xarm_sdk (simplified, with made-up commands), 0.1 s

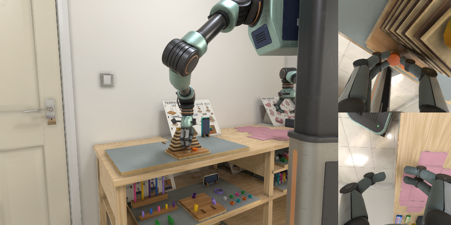R 422 -229 192, 0 0 -100, 87 50 0, 35, tips 0 -26 130, 12 26 131, -12 25 131. L 233 396 70, 0 -1 -100, 86 -50 0, 19, tips 0 19 145, 12 -17 146, -12 -18 146. Base. Camera -700 543 326, 99 -6 -10, -7 -100 -2
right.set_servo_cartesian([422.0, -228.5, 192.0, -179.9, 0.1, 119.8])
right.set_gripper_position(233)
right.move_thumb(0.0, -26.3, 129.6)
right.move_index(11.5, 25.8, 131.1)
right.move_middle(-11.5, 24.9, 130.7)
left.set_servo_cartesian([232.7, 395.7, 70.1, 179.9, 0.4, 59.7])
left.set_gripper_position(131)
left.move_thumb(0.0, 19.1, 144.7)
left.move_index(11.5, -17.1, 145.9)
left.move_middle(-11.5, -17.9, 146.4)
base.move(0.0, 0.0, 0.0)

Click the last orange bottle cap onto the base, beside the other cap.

right.set_servo_cartesian([422.1, -228.7, 191.8, -179.9, 0.0, 119.8])
right.move_thumb(0.0, -26.2, 129.6)
right.move_index(11.5, 25.3, 131.0)
right.move_middle(-11.5, 24.9, 130.6)
left.set_servo_cartesian([232.7, 395.4, 68.1, 180.2, 0.0, 59.7])
left.set_gripper_position(33)
left.move_thumb(0.0, -7.5, 131.8)
left.move_index(11.5, 2.8, 137.9)
left.move_middle(-11.5, 4.2, 137.3)
